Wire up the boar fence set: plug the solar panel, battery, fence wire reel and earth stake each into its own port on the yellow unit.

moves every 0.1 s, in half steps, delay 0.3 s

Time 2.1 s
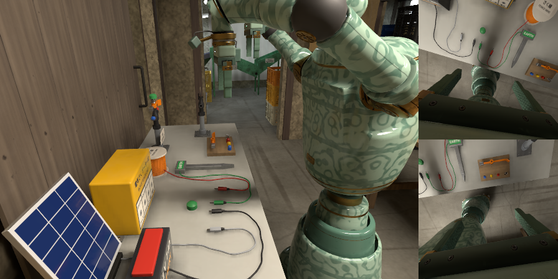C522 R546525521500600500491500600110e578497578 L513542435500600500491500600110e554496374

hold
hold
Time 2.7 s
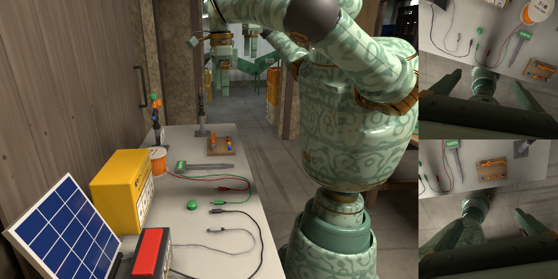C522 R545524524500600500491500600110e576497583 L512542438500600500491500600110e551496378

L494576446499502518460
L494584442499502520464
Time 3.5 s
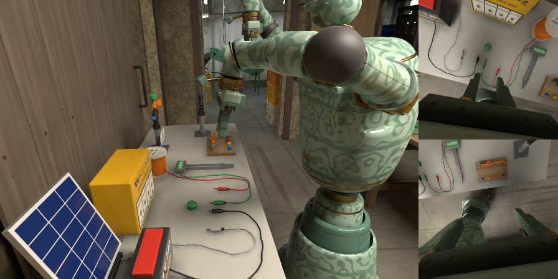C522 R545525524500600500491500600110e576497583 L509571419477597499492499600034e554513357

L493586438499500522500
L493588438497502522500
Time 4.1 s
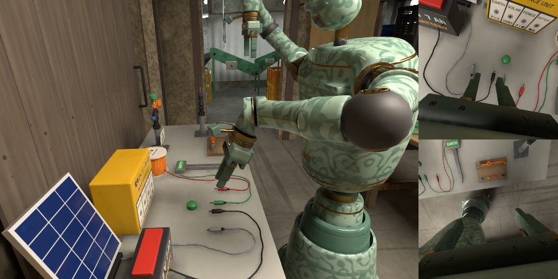C522 R545525524500600500491500600110e576497583 L507601399455589497494500600034e565535340

L497534474498502510500
L497516486
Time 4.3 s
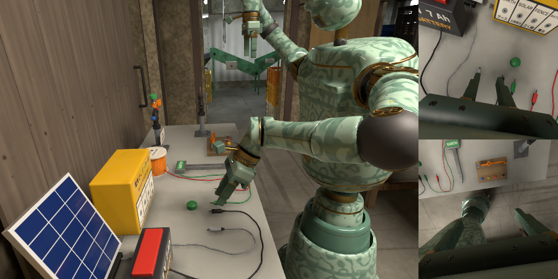C522 R545525524500600500491500600110e576497583 L507609393448586497494500600034e570541336

hold
L500500500
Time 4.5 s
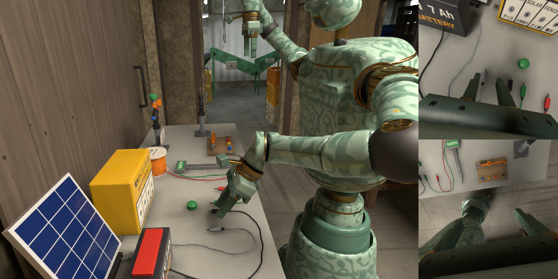C522 R545524524500600500491500600110e576497583 L506615389444583497495500600034e574546334

hold
L500502500
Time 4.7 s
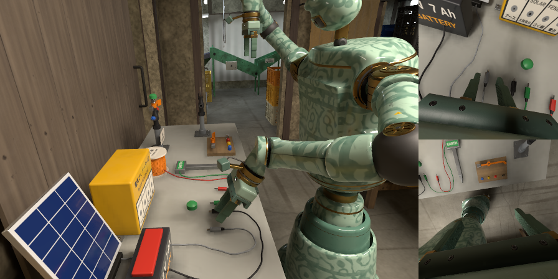C522 R545525524500600500491500600110e576497583 L506616388443582497495500600034e576547333

L496516500500500502500
L494530500
L492538500
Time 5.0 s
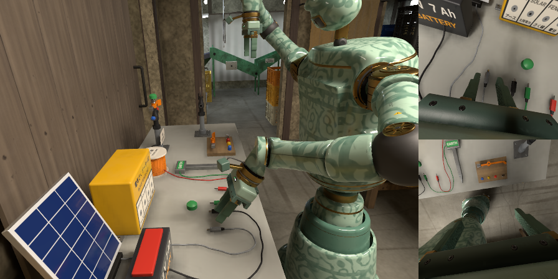C522 R545525524500600500491500600110e576497583 L506616388443582497495500600034e576547333

L492538500
L496532500
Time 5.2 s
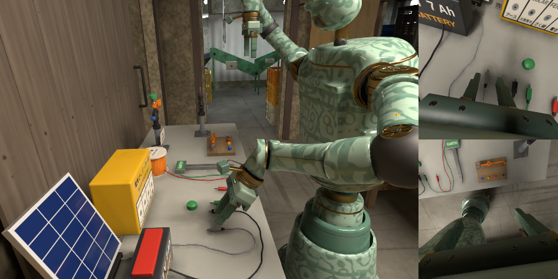C522 R545525524500600500491500600110e576497583 L505619388443582497495500600034e575548334

L500524502
L502514500
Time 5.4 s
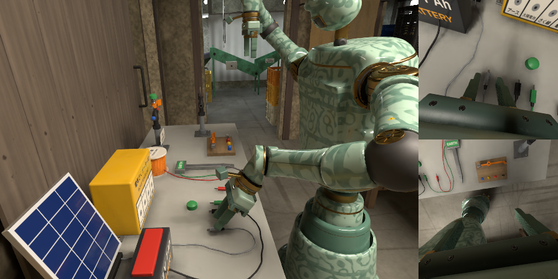C522 R545525524500600500491500600110e576497583 L504623388443582497495500600034e574550335

hold
hold
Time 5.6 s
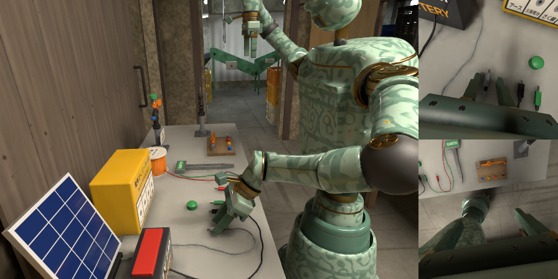C522 R545525524500600500491500600110e576497583 L504626388442582497495500600034e574552335

L500498500500498500466
hold
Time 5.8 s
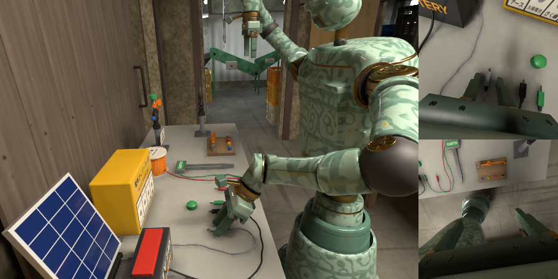C522 R545525524500600500491500600110e576497583 L504628388442582497495500600034e573553336

hold
hold
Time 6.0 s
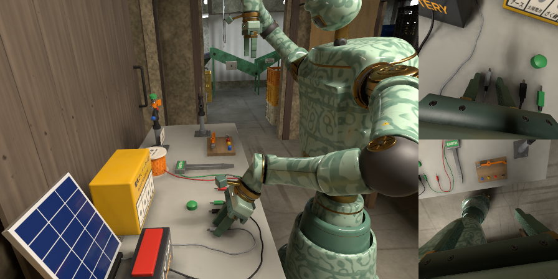C522 R545525524500600500491500600110e576497583 L504627388442582497495500600034e573553336

hold
hold
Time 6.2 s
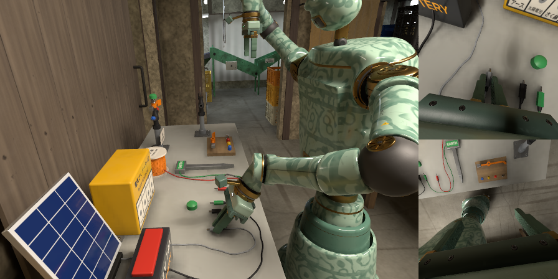C522 R545525524500600500491500600110e576497583 L504627388443582496494500600013e573553336

L500480500
L496460502
L481446513502502500500e488470502
L461442526
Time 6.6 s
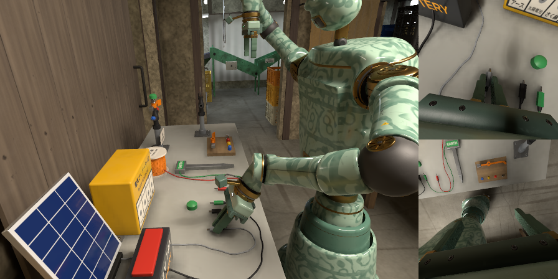C522 R545525524500600500491500600110e576497583 L504627388443582496494500600013e573553336

L440456541500502500500
L424478551500504500500
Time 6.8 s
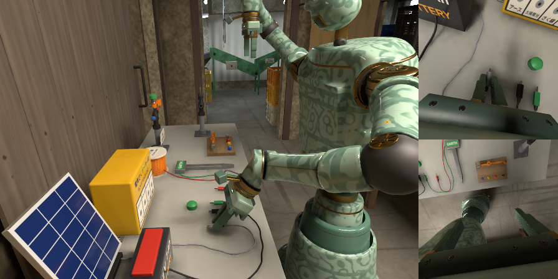C522 R545525524500600500491500600110e576497583 L503623388442582496494500600013e574551335

L414488554500504500500
L414490552500504500500
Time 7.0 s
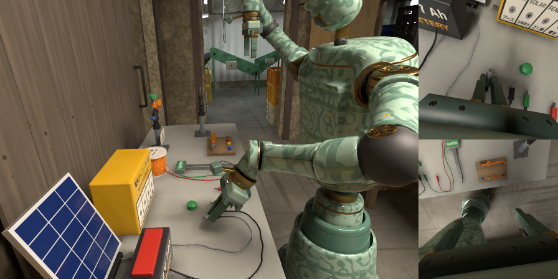C522 R545524524500600500491500600110e576497583 L499617391442582498495499600013e571548337

L422494543500504502500e446498558
L427500533500504502500
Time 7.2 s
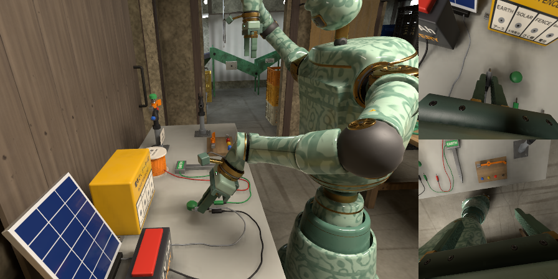C522 R545525524500600500491500600110e576497583 L491615396443582498496500600013e564547342

L431506519
L434512511
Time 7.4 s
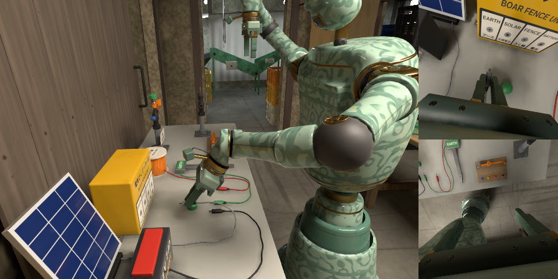C522 R545525524500600500491500600110e576497583 L482614401443582499497500600013e557547348

L448510504
L466508499
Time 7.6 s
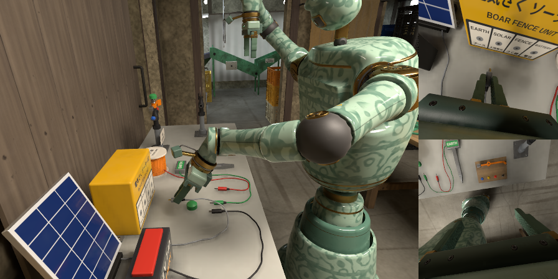C522 R545525524500600500491500600110e576497583 L474614405443582500499500600013e552547354

L484504499
hold
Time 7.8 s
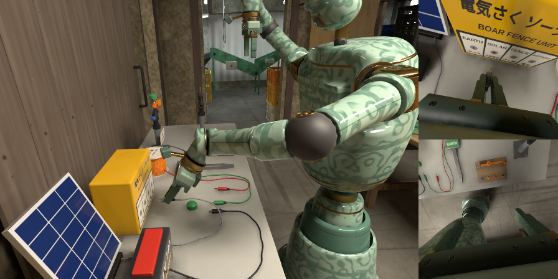C522 R545525524500600500491500600110e576497583 L467615406443582500499500600013e548548360

hold
hold
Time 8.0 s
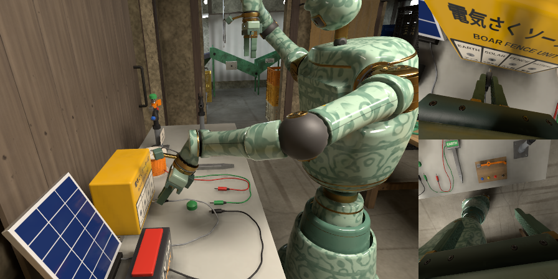C522 R545525524500600500491500600110e576497583 L462616407443582500499500600013e547549362

hold
hold
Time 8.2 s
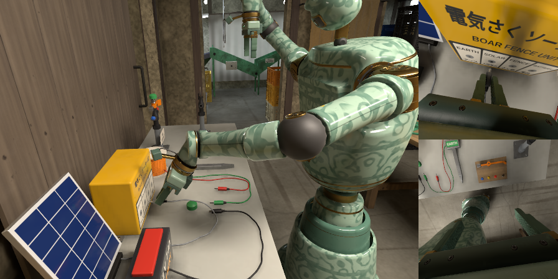C522 R545525524500600500491500600110e576497583 L462616407443582500499500600013e547550363

L502498498
hold
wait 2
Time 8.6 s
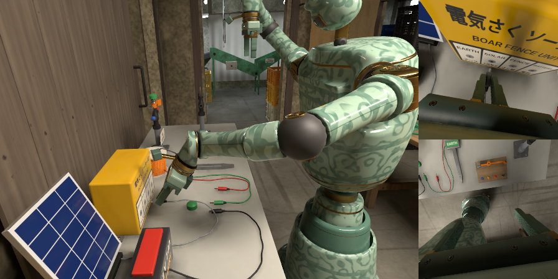C522 R545525524500600500491500600110e576497583 L462617407443582500499500600013e547550363

L488500500
L476502501
L476502503
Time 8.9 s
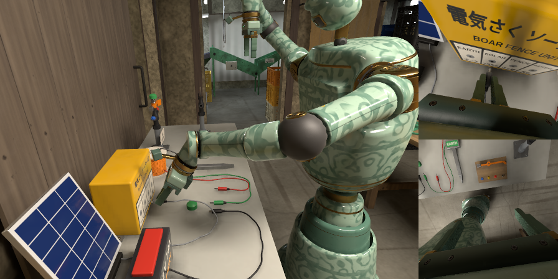C522 R545525524500600500491500600110e576497583 L462616406443582500499500600013e547550363

L480500501
L482498501
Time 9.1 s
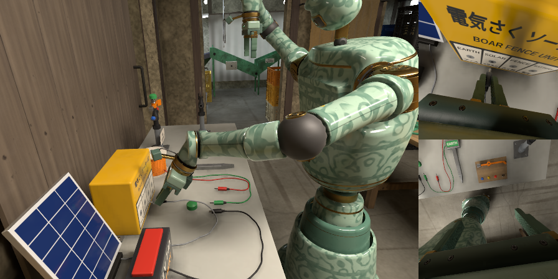C522 R545525524500600500491500600110e576497583 L461616406443582500499500600013e546550363

L478496499
L472498499
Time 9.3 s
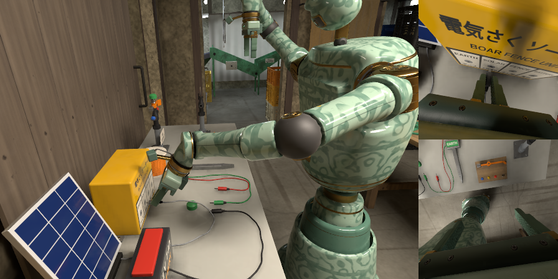C522 R545525524500600500491500600110e576497583 L458617407443582500499500600013e545550366

L470498497
hold
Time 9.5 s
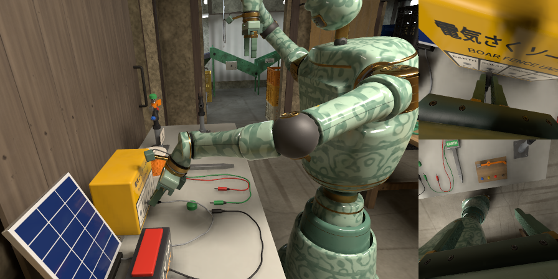C522 R545524524500600500491500600110e576497583 L457617407443582500499500600013e545551367

L480498497
hold
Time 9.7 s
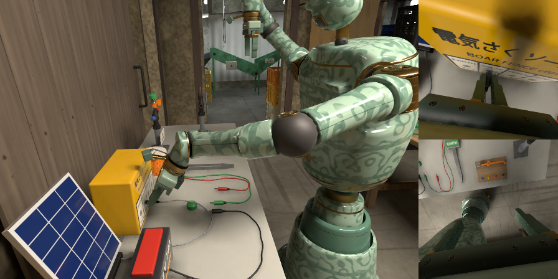C522 R545524524500600500491500600110e576497583 L456617407444583500499500600013e544551369

hold
L488498496
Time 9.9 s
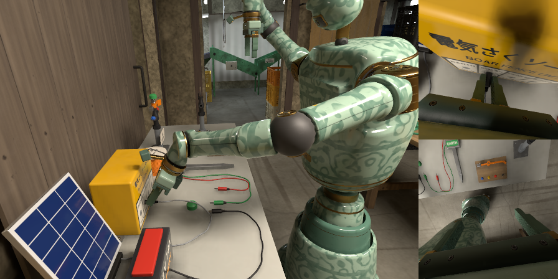C522 R546524524500600500491500600110e576497583 L455617407445583500499500600013e544551370

L496500498
L500500498e502494490
L504500500
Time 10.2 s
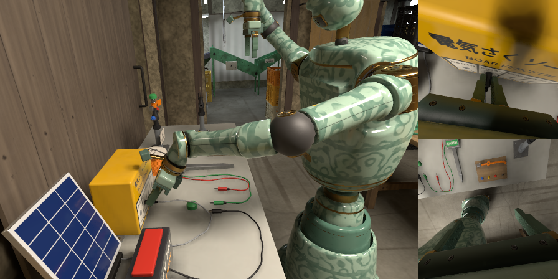C522 R546524524500600500491500600110e576497583 L455617407445583500499500600013e544551370

hold
hold
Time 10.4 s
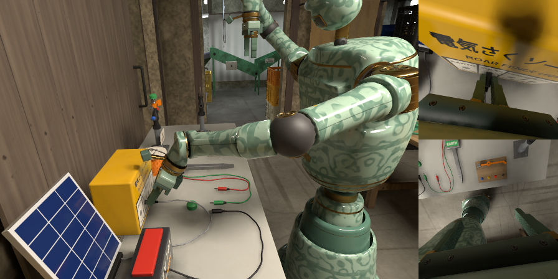C522 R545525524500600500491500600110e576497583 L455617407444583500499500600013e544551369

hold
hold
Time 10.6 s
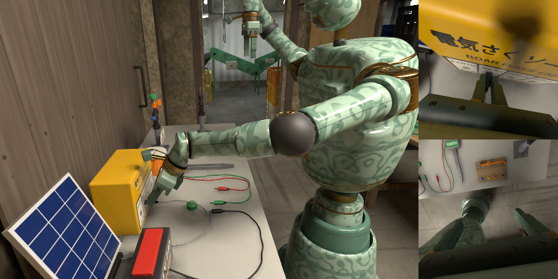C522 R544525524500600500491500600110e576497583 L455617407443582500499500600013e544550368

L502500500500500500521
hold
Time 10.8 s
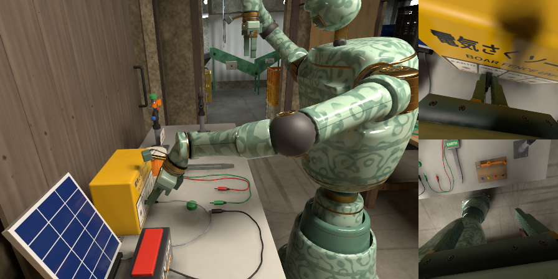C522 R545525524500600500491500600110e576497583 L455617407442582500499500600013e544550368

hold
L500498498
L502496500
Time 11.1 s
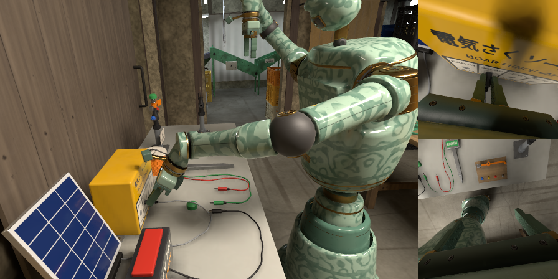C522 R545525524500600500491500600110e576497583 L455617407442582500499500600021e544550368

L512482500
L524470501
L540466510
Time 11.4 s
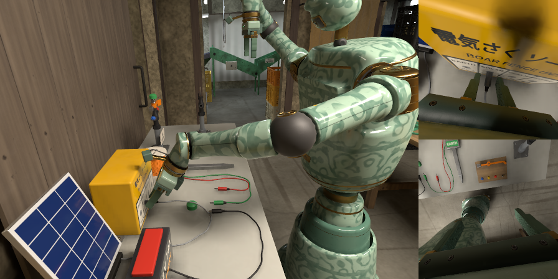C522 R545525524500600500491500600110e576497583 L455617407443582500499500600034e544550368

L557474522500502500500
L572490535500504500500
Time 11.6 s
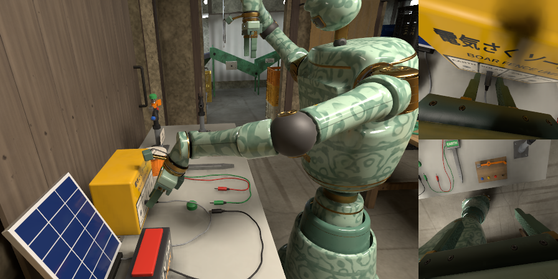C522 R545525524500600500491500600110e576497583 L456616407443582500499500600034e544550367

L582504545500506498500
L586514550500508498500e507500488
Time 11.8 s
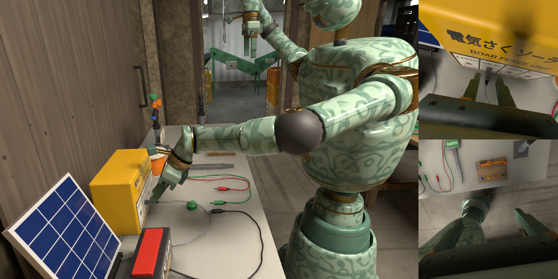C522 R545525524500600500491500600110e576497583 L460612408442582500499500600034e546547364

L588514552500508500500e506502494
L588514554500506500500e502508500
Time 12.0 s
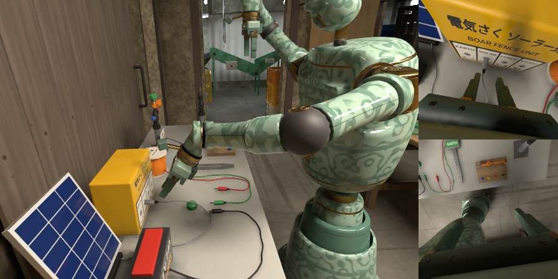C522 R545525524500600500491500600110e576497583 L468611411442581501501500600034e547546360

L588514554500506498500e498512506
L590514554500508498500e494514510
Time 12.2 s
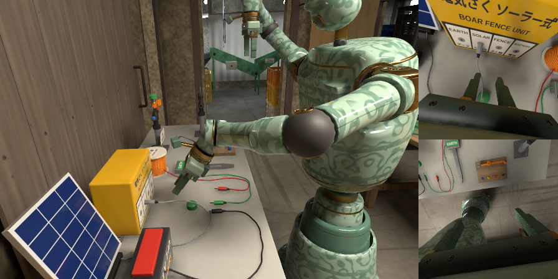C522 R545525524500600500491500600110e576497583 L477612416442582502503500600034e548546359

L588514552500508498500e493516514
L580512549500506500500e491518520
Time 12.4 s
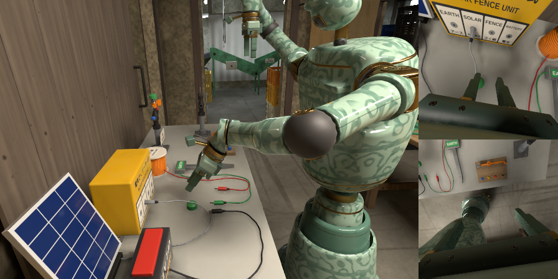C522 R545524524500600500491500600110e576497583 L486613422442581504506500600034e549547358

L572510543500504500500e491516522
L555508532500504500500
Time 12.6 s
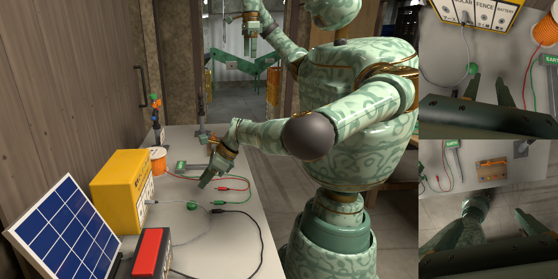C522 R545525524500600500491500600110e576497583 L496615428443582505508500600034e548549359

L535506521
L516504511
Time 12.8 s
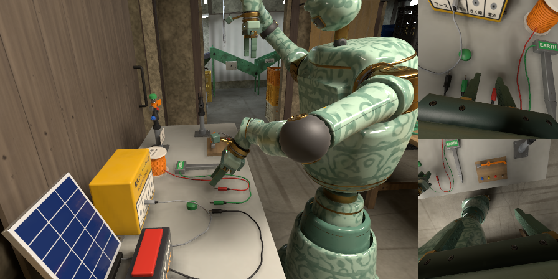C522 R545524524500600500491500600110e576497583 L504616433443582506511500599034e548551361

hold
hold
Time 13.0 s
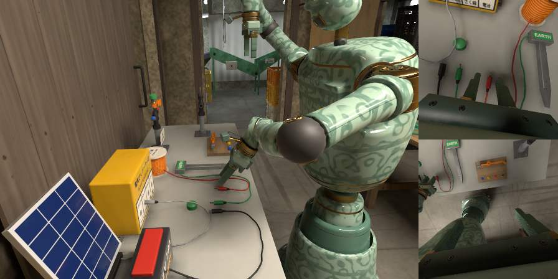C522 R545524524500600500491500600110e576497583 L511617437443582507512500599034e547552363

hold
L496512500500502498500
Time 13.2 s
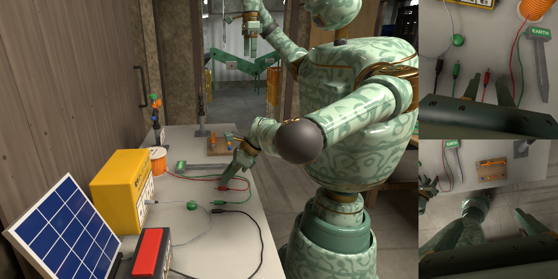C522 R545525524500600500491500600110e576497583 L513617438443582507512500599034e546553365

L494528500
L494536500
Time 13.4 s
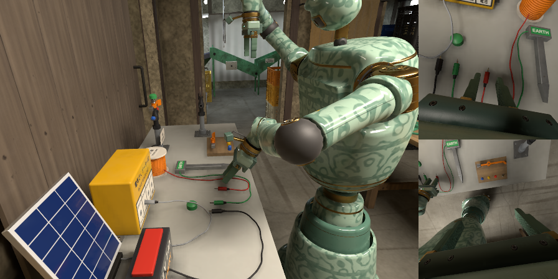C522 R545525524500600500491500600110e576497583 L513617438443582507513500599034e546553365

L494534500
L496528500
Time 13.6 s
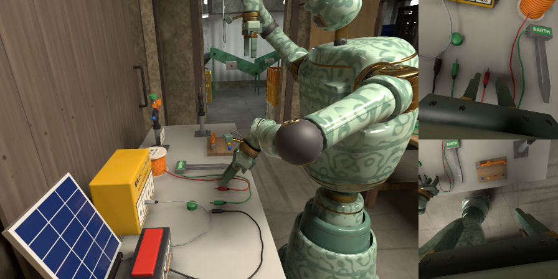C522 R545525524500600500491500600110e576497583 L512619438443582508513500599034e546554365

L500520500
L502512500
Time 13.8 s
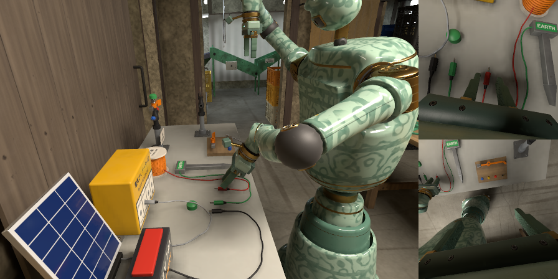C522 R545525524500600500491500600110e576497583 L511623438444582508513500599034e547556365

hold
hold
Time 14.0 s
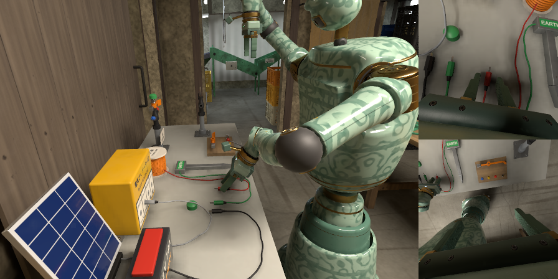C522 R545525524500600500491500600110e576497583 L511626439444582508513500599034e547558366

L500498500500500500466
hold
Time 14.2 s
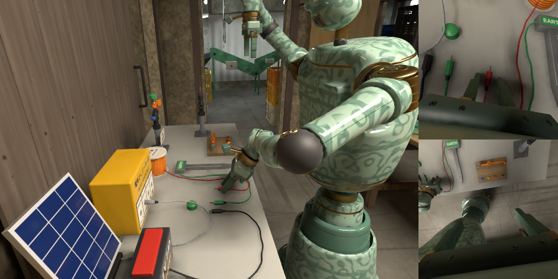C522 R545525524500600500491500600110e576497583 L511627438444582508513500599034e547559366

hold
hold
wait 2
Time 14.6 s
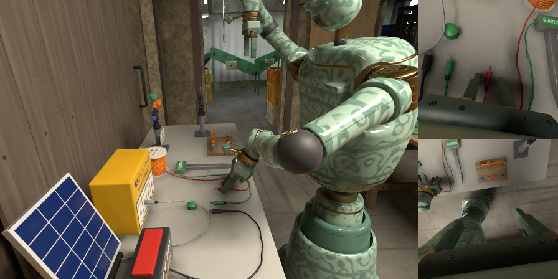C522 R545525524500600500491500600110e576497583 L511627438444582508513500599034e547559366

hold
hold
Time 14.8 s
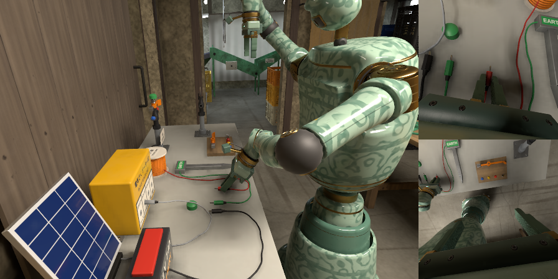C522 R545525524500600500491500600110e576497583 L511627438444582508513500599013e547559366

L500478500e494482500
L496458498e492468496
L473444485500496500500
L447444472500492500500
